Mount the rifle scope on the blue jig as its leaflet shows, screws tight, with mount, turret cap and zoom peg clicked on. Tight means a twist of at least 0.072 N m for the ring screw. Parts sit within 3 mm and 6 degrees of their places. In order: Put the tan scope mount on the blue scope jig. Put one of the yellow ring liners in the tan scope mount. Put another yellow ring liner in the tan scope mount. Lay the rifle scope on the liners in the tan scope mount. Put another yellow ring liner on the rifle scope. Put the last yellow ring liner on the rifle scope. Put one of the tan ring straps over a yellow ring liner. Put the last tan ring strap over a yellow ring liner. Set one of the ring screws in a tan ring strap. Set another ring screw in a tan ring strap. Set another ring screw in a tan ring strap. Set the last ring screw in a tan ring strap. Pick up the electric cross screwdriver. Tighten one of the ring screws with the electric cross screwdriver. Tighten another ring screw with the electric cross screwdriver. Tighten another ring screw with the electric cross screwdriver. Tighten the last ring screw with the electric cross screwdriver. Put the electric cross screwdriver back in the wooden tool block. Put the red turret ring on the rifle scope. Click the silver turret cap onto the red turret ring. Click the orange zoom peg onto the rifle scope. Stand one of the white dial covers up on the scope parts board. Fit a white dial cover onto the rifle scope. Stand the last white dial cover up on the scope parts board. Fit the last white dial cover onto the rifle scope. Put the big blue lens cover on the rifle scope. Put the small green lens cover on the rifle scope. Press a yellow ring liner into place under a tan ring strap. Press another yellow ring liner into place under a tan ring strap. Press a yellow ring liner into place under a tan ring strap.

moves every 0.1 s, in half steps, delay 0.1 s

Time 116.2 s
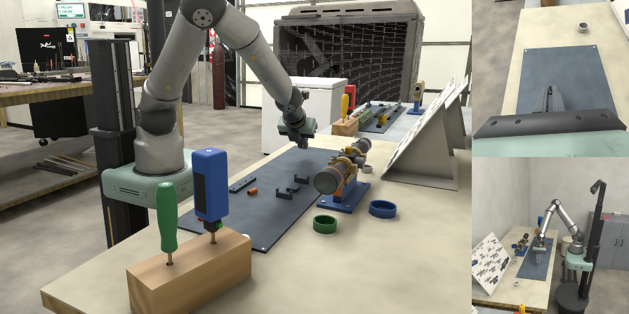C517 R559586552531575558588500453008e487483474

B500565500
B500561500
B501557500
B501551501
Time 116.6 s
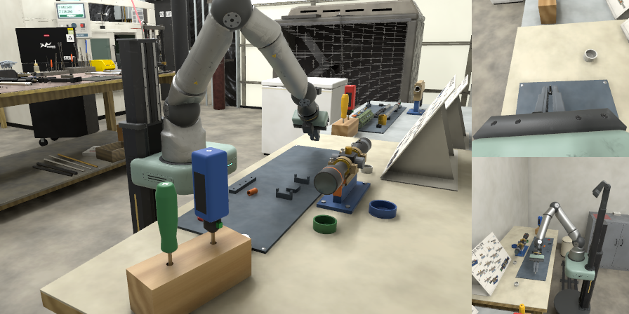C517 R572586574530576558589500453008e502483499

B500545501
B500538500
B500531500
B500523500
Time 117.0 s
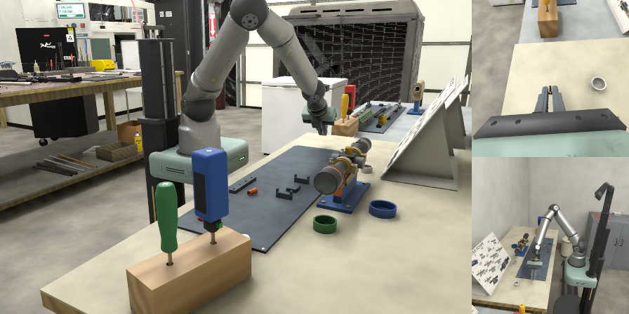C517 R583586593530576558589500454008e513483516

B501515500
B500507500
hold
hold
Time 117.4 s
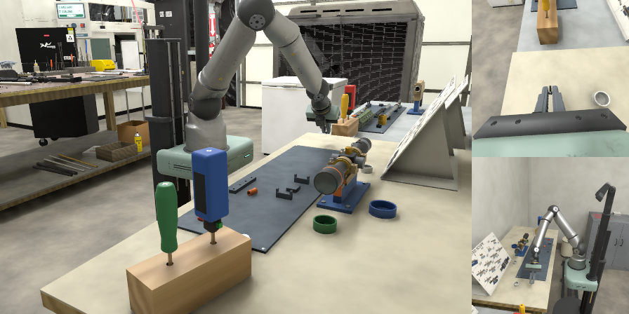C517 R588586601530576558589500454008e516483523

hold
hold
hold
R498496480497502506500
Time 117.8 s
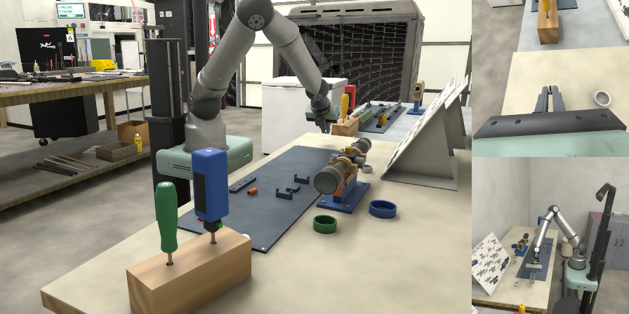C517 R587586601530575558589500454008e516483522

R496490455495504514500
R493484423490508521500
R491478397485510529500
R489474380483512535500
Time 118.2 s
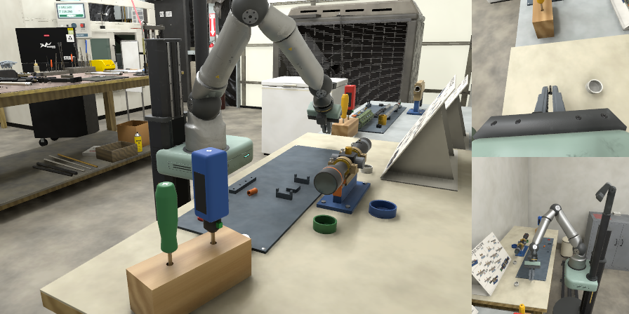C517 R586584591525580554587506450008e511479525

R488474372483514537500
R488472370481514536500
R488470370479514536500
R488470370477514534500
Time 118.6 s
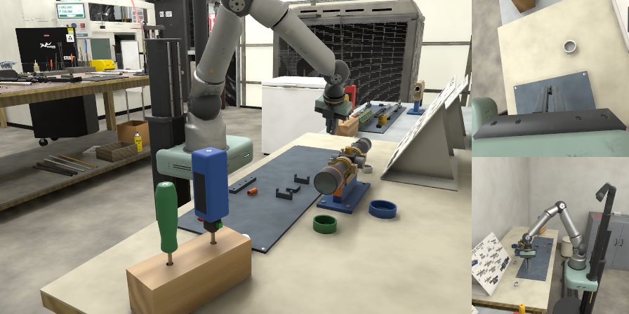C517 R584579568510590543579520442008e505473531

R486470368477516534500
R486470368475516534500
R488470368473516532500
R488470368473516532500
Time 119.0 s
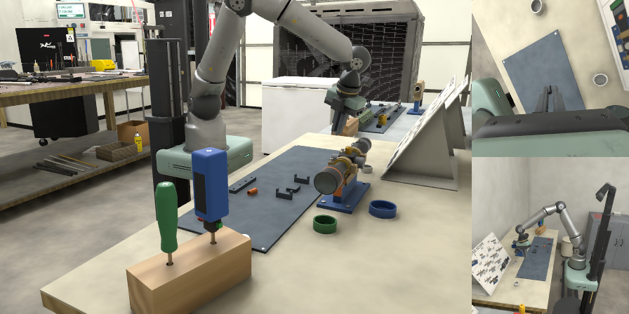C517 R580571536487596526563528428008e508474531

R488470366473516532500
R488470366471514532500
R488470368469514529500
R488474368467514527500
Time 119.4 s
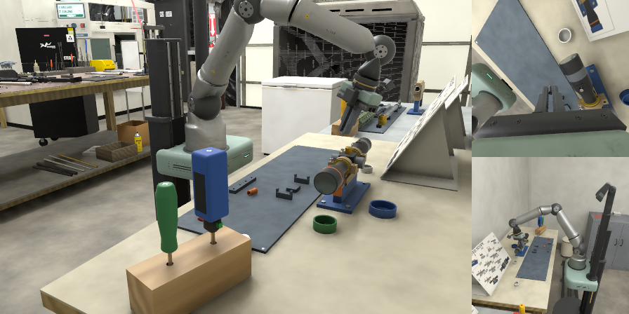C517 R577564507467594510547526416008e515479528

R488480366467514527500
R488490366467514527500
R490502373468514525500e551572465
R492524393470510521500
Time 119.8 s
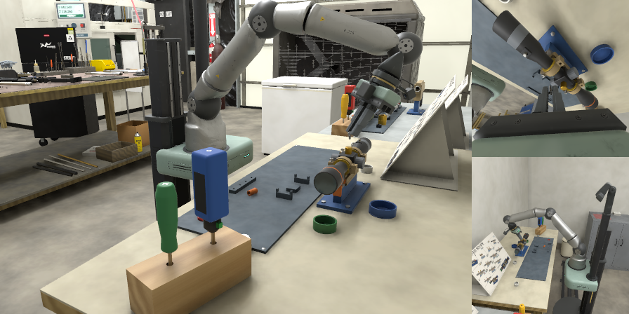C517 R574559478449586494533513406008e525490522

R493542419476506516500
R496542451485502511500
R500534478
R503520494
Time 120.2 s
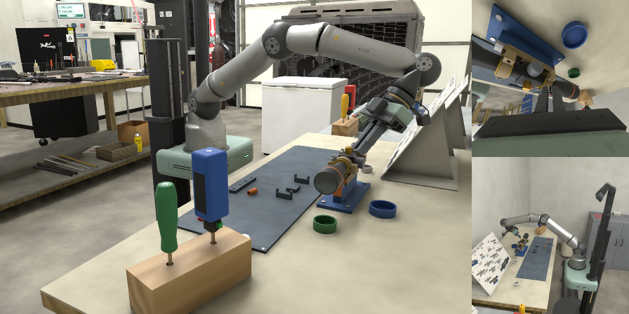C517 R572566460438577485526501403008e533503516

R502508500500500500500
hold
R500500500
hold
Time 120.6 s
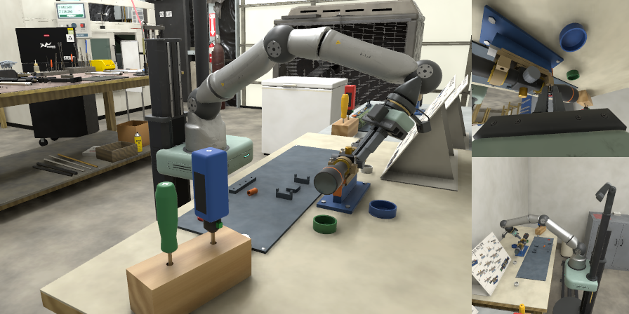C517 R572568459438577484526501403008e534505516

R496500500498502500500
R494502499
R496506500498500500500
R500510500
R500510502
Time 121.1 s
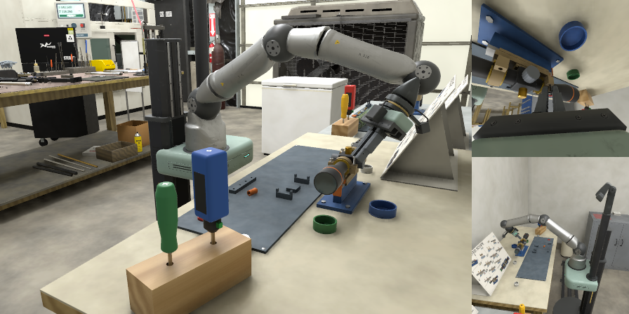C517 R572569459438577483525499403008e533504516

R500500500
hold
hold
hold
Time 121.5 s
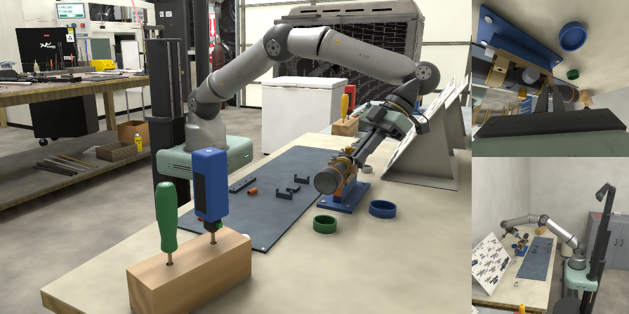C517 R571569459438577483525499403008e533504516

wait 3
R500498500
hold
R500498500502502502500
R502500502504502504500
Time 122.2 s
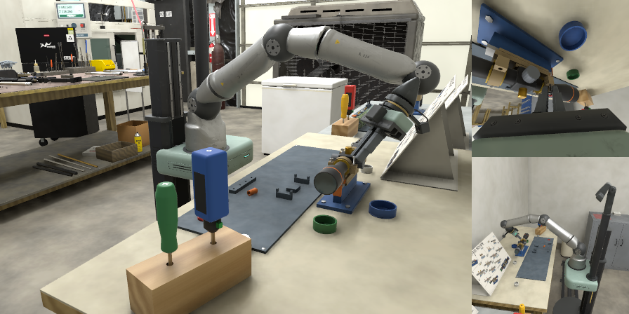C517 R572568459438577483525499403008e533504516

R502506502
R500510500
R498512498
R500510500
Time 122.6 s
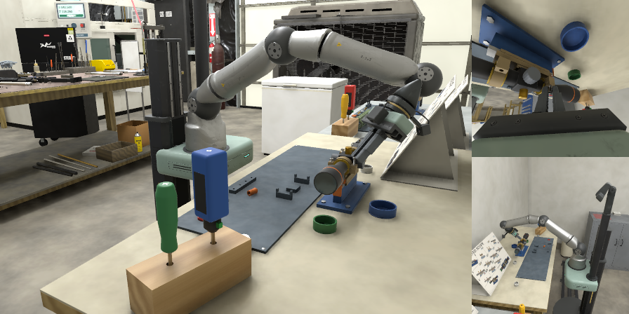C517 R572569459436576485525501403008e535506516

R500504500
hold
hold
R500500500500502500510
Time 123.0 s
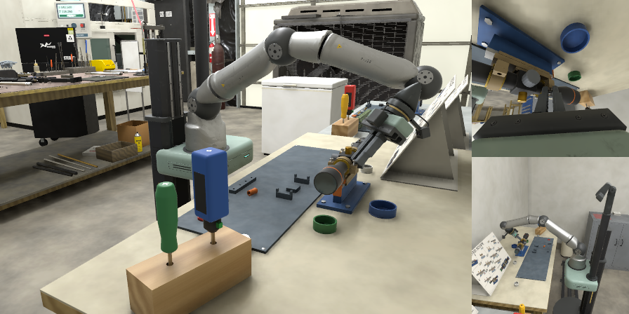C517 R572571459436576485524501403008e535506515

R500500500500502500507
hold
hold
R504494502
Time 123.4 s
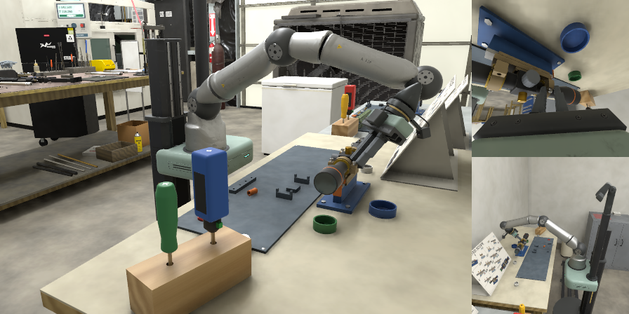C517 R572571459436576485524501403015e535506515

R516482503
R518474506
R506472505500500498500
R484468505499504494500
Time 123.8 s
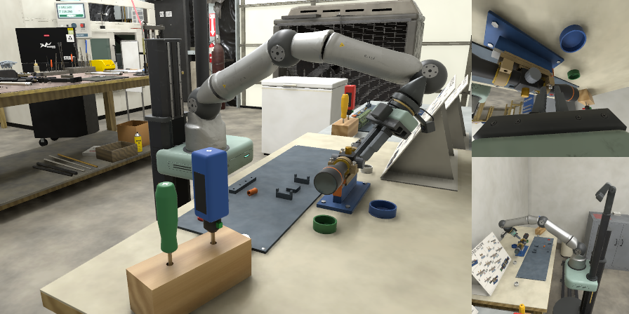C517 R574567460436576486524501403015e536507516

R455466506495510488500
R425478507494516479500
R399500511492520473500
R386522512491524471500
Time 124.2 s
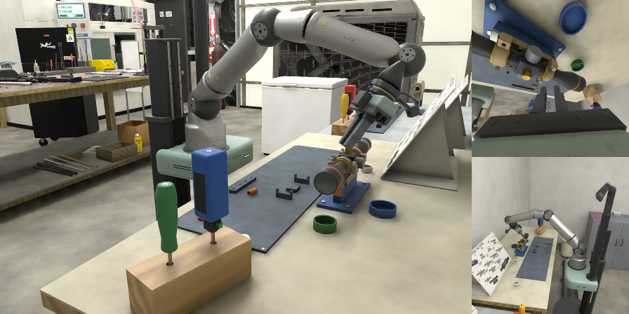C517 R562561461445582487515495401015e525494518

R384530514493526471500
R384534514495526471515
R382536513497528472500
R384536514497528472500
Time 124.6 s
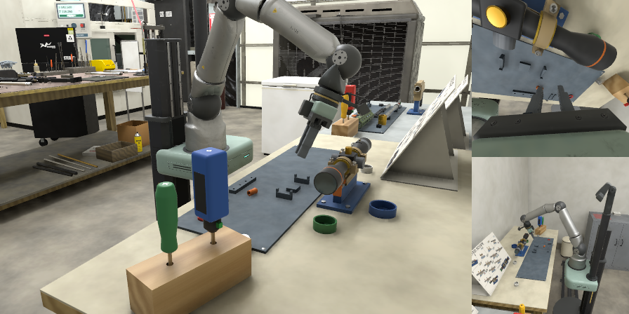C517 R536568464462592491494488401030e503475525

R384534512499528472500
R384532514501528472500
R384534512501528472500e431478526
R386534512502528474500
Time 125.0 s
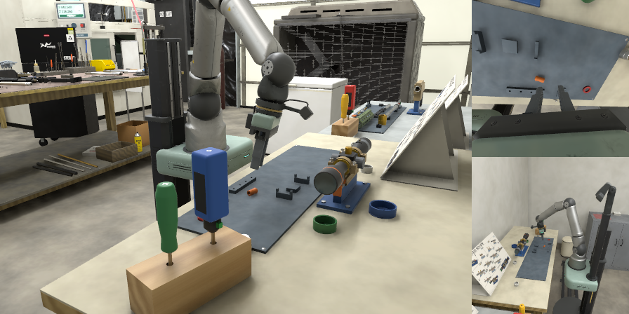C517 R511576467481598496470491405030e487467533

R392530512504526476500
R409526510502524478500
R433518506501516484500
R461512505503510492500
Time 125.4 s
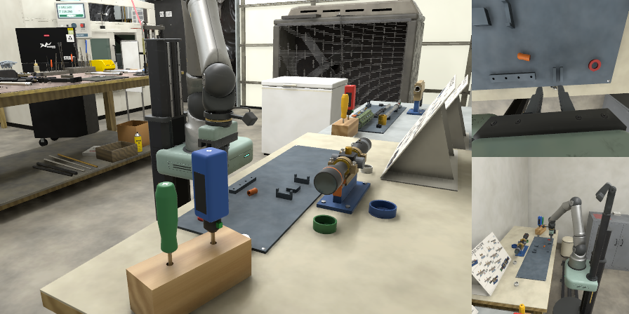C517 R489583470498600499451499413030e475465537

R486506503
R496500500
hold
R500500500
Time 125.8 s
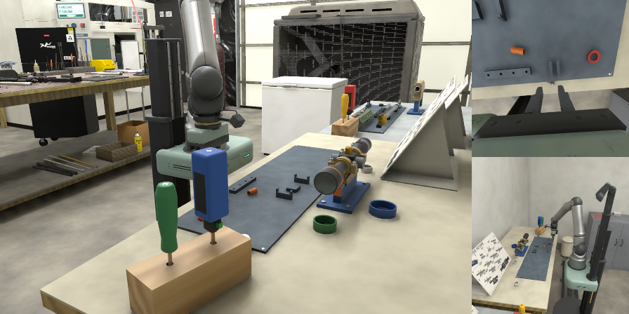C517 R486583470500600501449501414030e473465536

R498506502
R493520505
R489536505
R488548505
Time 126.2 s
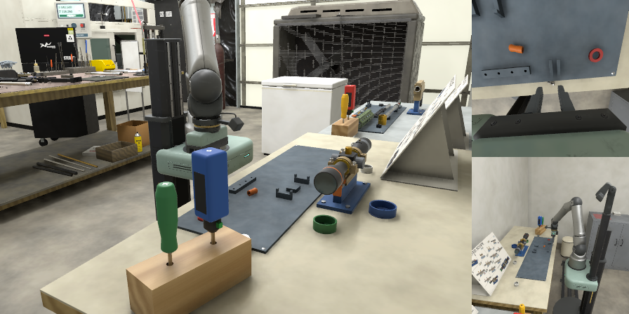C517 R485587471500600501449501414030e473465535

R489546505
R496534504498500500500
R500520500
hold
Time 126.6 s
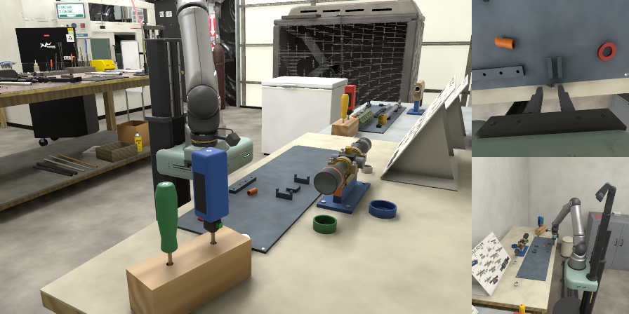C517 R483595472500600500449500414030e472468530

hold
hold
R500502500
R498506500
R498510500
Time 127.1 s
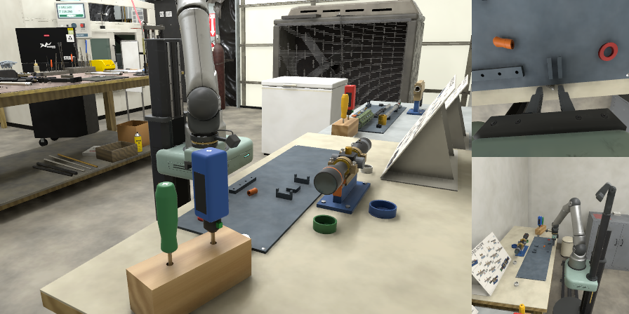C517 R483596472500600500449500414030e472468529

R500510502
hold
R500500500
hold
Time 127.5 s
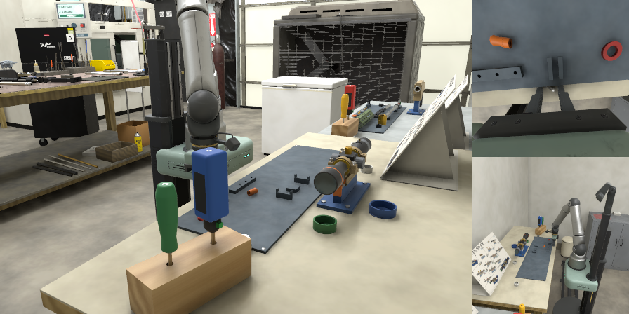C517 R483598472500600500449500414030e472469528

R500500500500500500470
R500500500
hold
hold
hold
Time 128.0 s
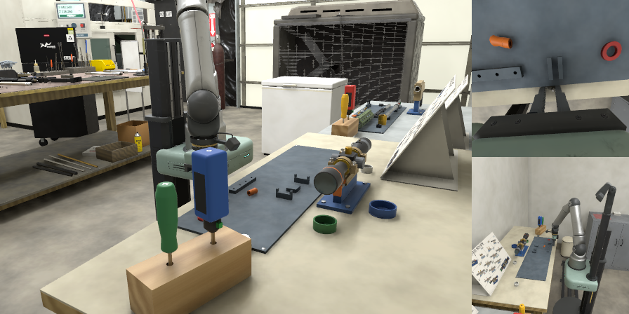C517 R483597472500600500449500414019e472469528

hold
R498480500
R498464500
R506468499
R517480490
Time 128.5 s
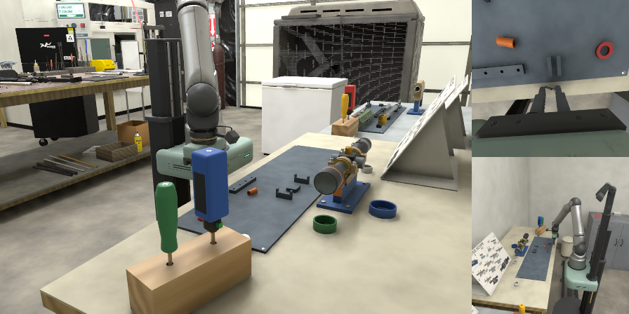C517 R483592472500600500449500414019e472467531

R539486473500504500500
R560488459500508500500
R581496447500508500500
R590502442500510498500
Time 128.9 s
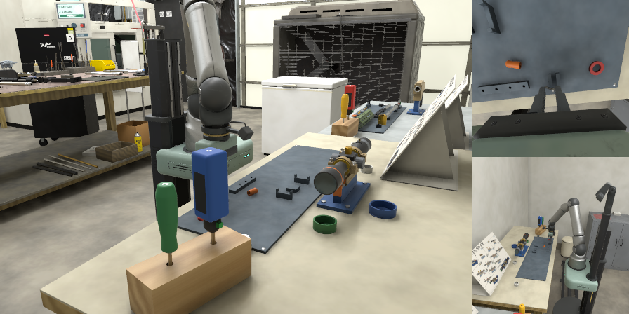C517 R493590465500600500446500416019e475468529

R585510446500510498500
R573514452500508500500
R549514468e517524465
R528512482498502498500e506516480
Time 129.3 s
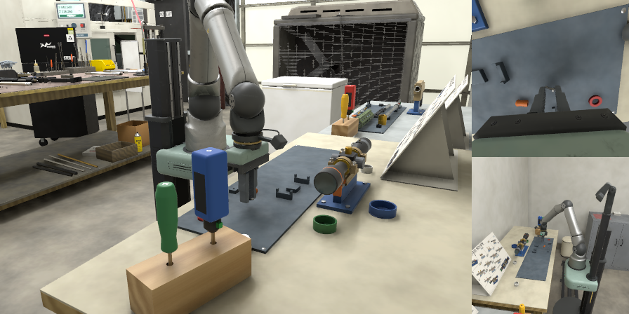C517 R510592453500600501441501420019e483475519

R511506491498502498500e503508492
hold
hold
hold
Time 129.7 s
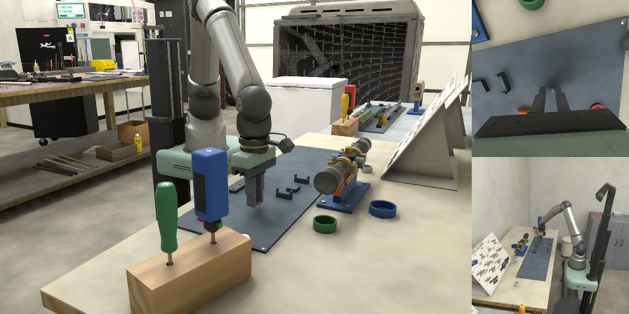C517 R512593452501600500440501420019e484477516

R500504500
R500506500
R500510500498500502500
R498512502
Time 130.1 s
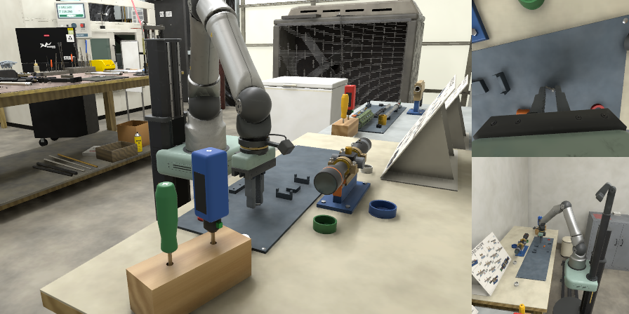C517 R512594452501600500440500420019e484477516

R500512500498500502500
R500508500
R500504500
hold
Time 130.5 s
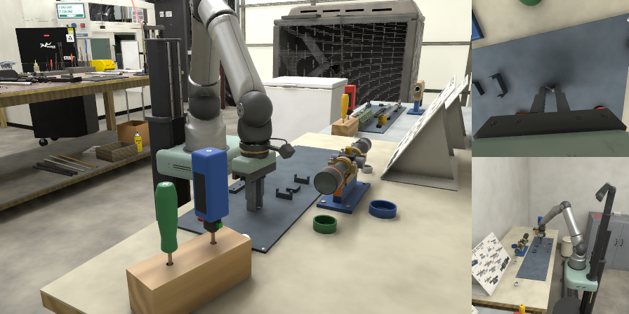C517 R512596452500600499440499420019e485478515

hold
R500500500500500502510
R500500500500500502507
hold
hold
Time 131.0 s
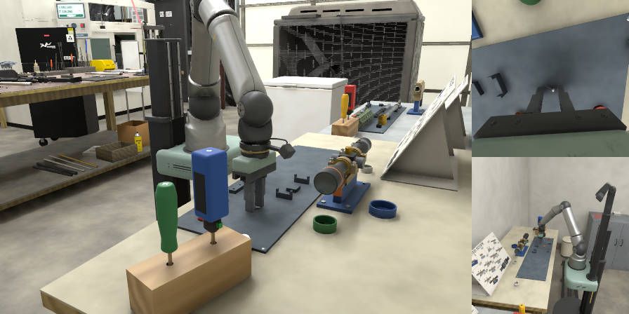C517 R512596452499600498440498420029e485478515

R500498500
R500482500
R500464500500498498500
R500468500502494496500
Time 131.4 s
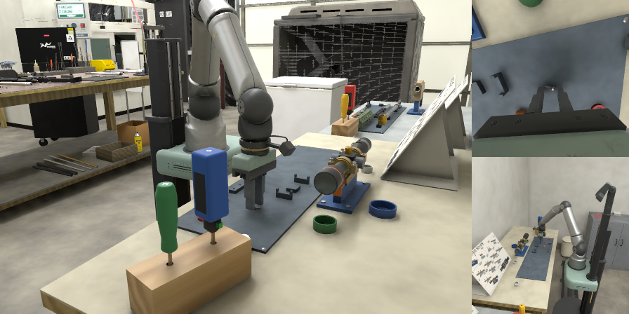C517 R512593452499600498440498420026e485477516

R500480498505488492500
R500486498508474481500
R496484498511460471500
R494484495511452463500
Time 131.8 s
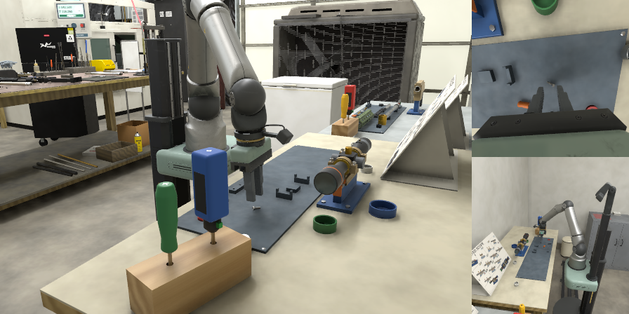C517 R512589452509599503453507412026e480476517

R498484496512446457493
R496484496508444453500
R496484496503446448500
R494484495499448446500
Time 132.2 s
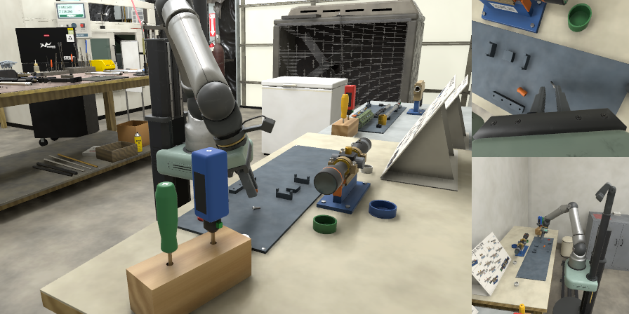C517 R511585451536591519497522403019e464481511

R495482493497450445500
R495482493493456447500
R494484495491462449500
R496488498491472461500e446554479
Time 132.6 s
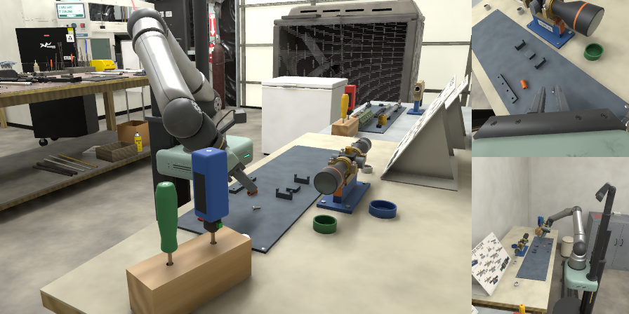C517 R510581450560572533538510408019e446493504

R498492498494484475500
R500496500497492488500
hold
hold
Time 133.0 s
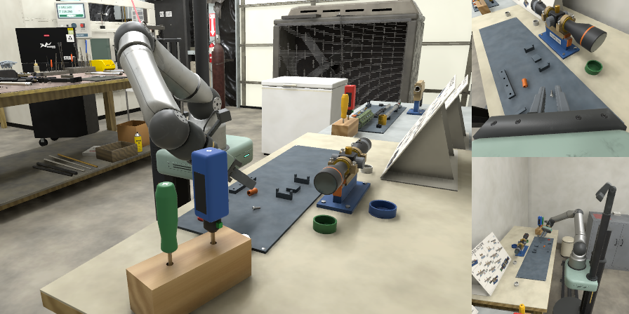C517 R510579449567563538550500413019e438502501

hold
R498512500
R496528498
R498544500
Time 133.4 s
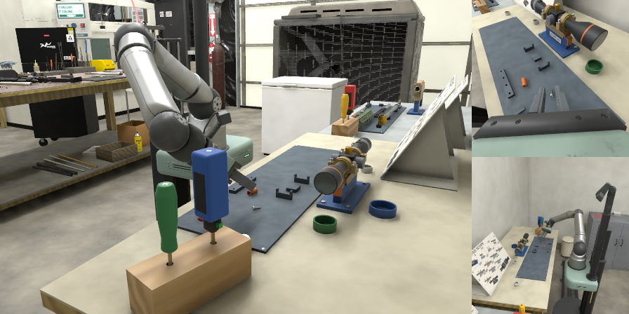C517 R509581449567563538549500413019e438502501

R504554502
R511550507
R517538510
R515524509500502500500
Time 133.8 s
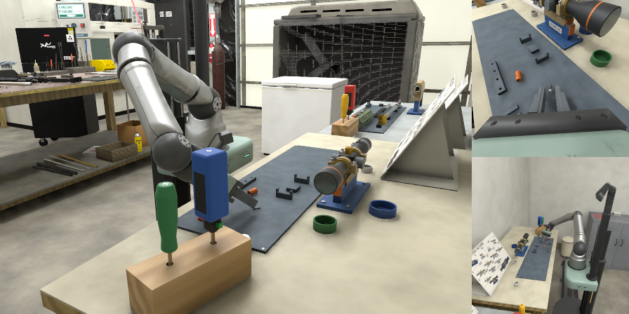C517 R511592450567563538550500413019e437508498

R510512505
R504504502
hold
hold
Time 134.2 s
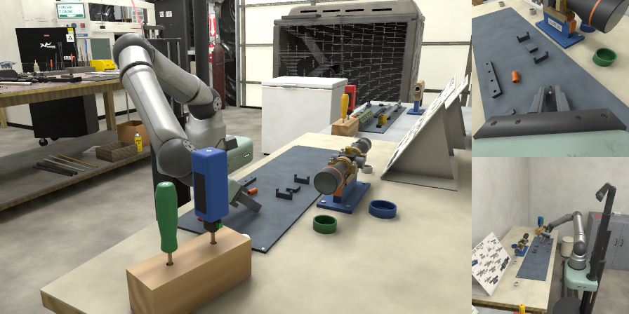C517 R513594451568563538549500413019e438509497

hold
R500500500500500500481
hold
hold
hold
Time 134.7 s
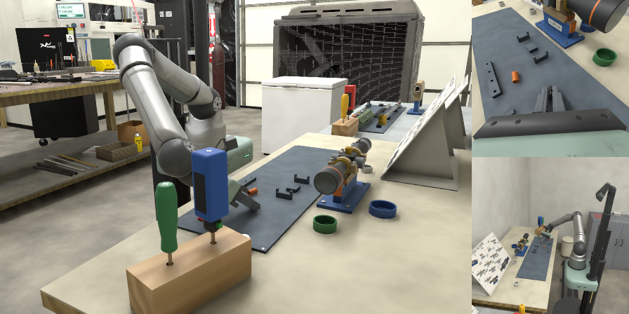C517 R513594451568563538549500413008e438509497

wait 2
R500482500
R502466500
R510466505501500506500
R521472510503502514500
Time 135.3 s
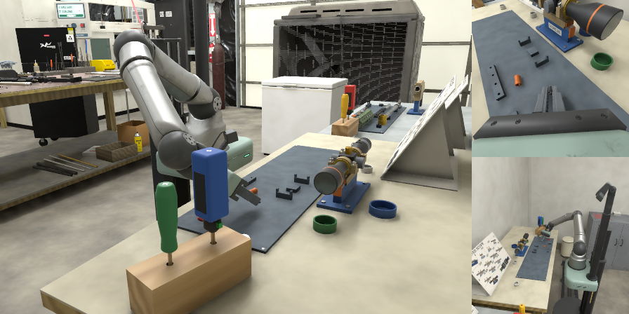C517 R513590451567564538549500413008e438507498

R547464518503508528500
R568452528502512542500
R585446534501514552500
R589446536501516556500
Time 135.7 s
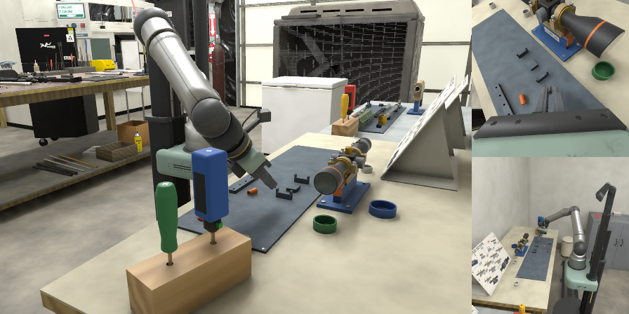C517 R525581456552578535541514410008e451493502

R591444538499518556500
R593442539497520556500
R593442537495522558500
R595444537493522558500
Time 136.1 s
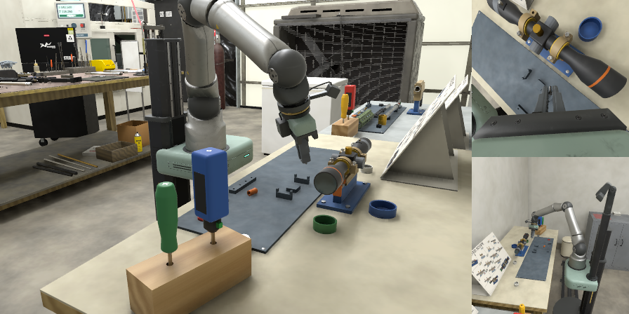C517 R545568464520594529518526405008e478480511

R597452539489524557500
R599462539485524559500
R601482539483524559500
R597502539481522556500
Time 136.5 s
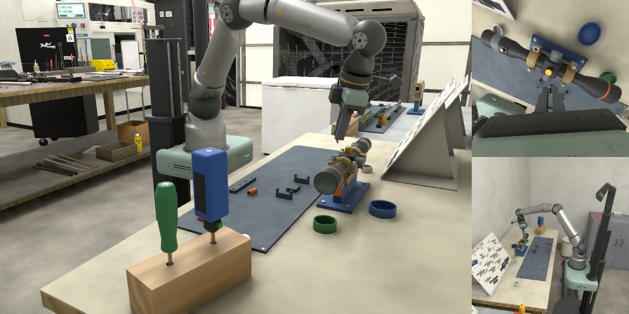C517 R567558472481596520490519402008e505482516

R583526536484518549500
R564544528487514537500
R535546515490510521500
R514536505
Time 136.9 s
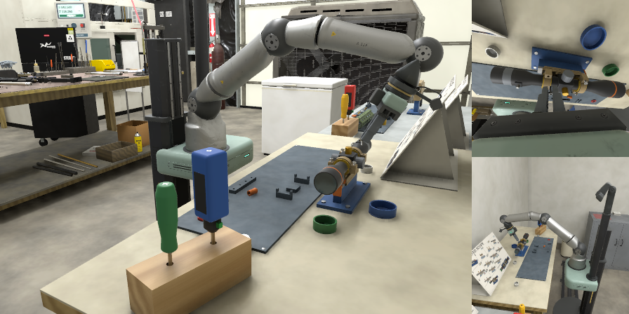C517 R583564479453587514474501403008e532500518

R504518500500500502500
hold
hold
hold
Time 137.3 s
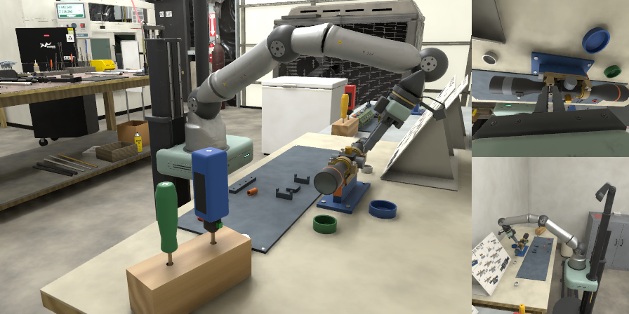C517 R584567479451586513473500404008e536504518

hold
hold
R498502500
R498504500500502500500
R500506500
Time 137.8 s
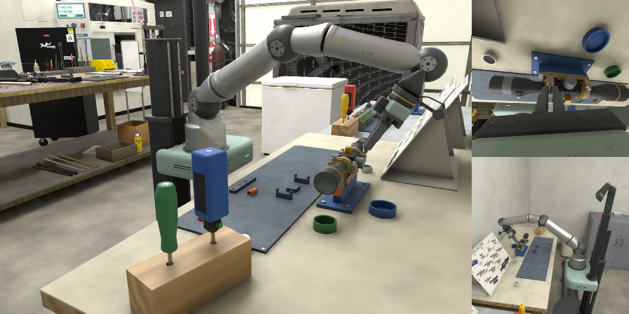C517 R584567479452586513474500404008e536504518

R500510500
R500512500
R500512500
R500512500
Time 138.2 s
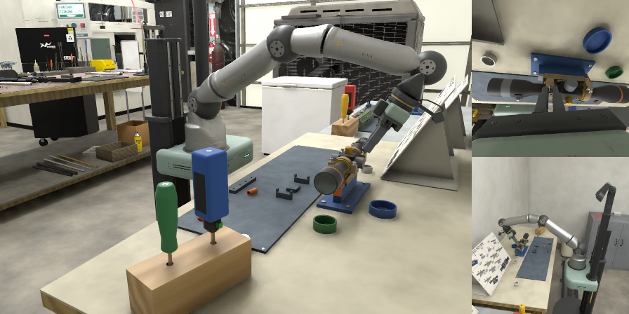C517 R584569479452586514473500404008e536505518

R500510500
hold
hold
hold
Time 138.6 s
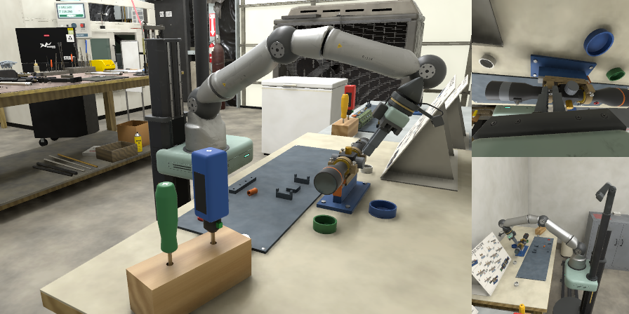C517 R584571479452586514473500404008e536505518

R500500500500500502510
R500500500500500502507
hold
hold
R500498500
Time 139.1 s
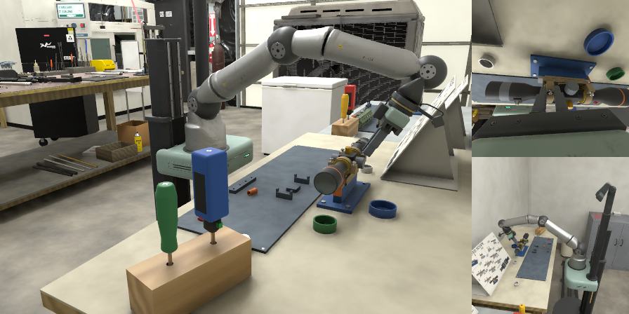C517 R584571479451586514473500404015e536506518

R504492498
R508486497
R514478497
R514470497
